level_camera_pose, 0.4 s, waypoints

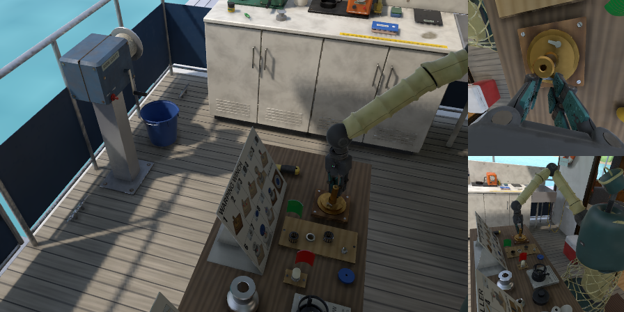R 386 1068 986, 13 99 -12, -75 17 64, 21. Camera 1960, 0 68 74, 100 0 0
R596767497513599488425517564021

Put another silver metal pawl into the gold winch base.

R597768496510599491424513564000
